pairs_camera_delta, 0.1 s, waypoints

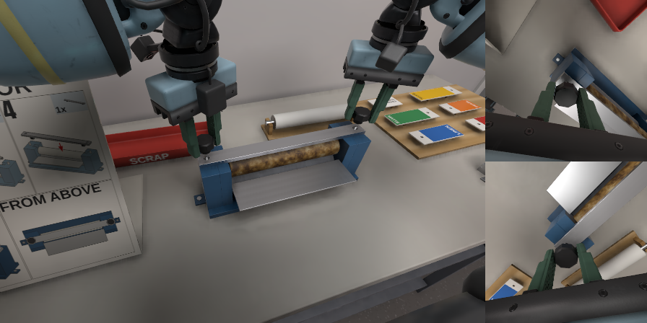R 226 -91 436, -1 70 71, -97 -19 18, 32. L -63 -30 374, 0 71 71, 71 -50 50, 32. Base. Head -16 45. Camera 390, 0 -71 -70

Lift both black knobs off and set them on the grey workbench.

R: position x=+10 y=+14 z=-28 rotation rx=+0.0 ry=+9.0 rz=+8.9 grip=-10 | L: position x=+10 y=+14 z=-28 rotation rx=+0.0 ry=+10.4 rz=+10.2 grip=-10 | base forward=+0 left=-1 turn_left=+0.0 | head pan=+0.9 tilt=-0.7
